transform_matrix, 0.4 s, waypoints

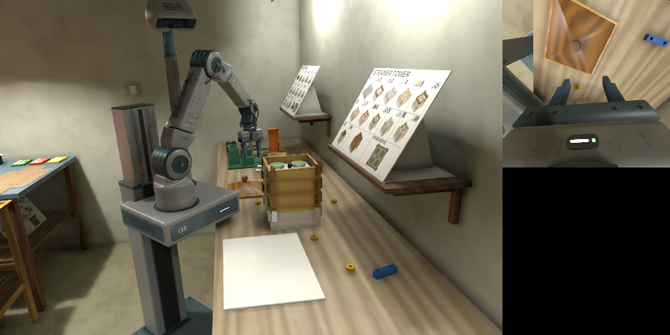R 14 478 189, 7 -2 -100, 33 94 0, 61. Base. Camera 1078 -683 615, -65 70 -29, 74 67 -6
matrix: -0.942 0.330 0.065 0.014 0.330 0.944 -0.024 0.478 -0.070 -0.001 -0.998 0.189; gripper: 0.061
base: 0.000 0.000 0.000

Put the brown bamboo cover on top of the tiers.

matrix: -0.988 0.157 -0.006 -0.042 0.157 0.988 0.000 0.471 0.006 -0.001 -1.000 0.118
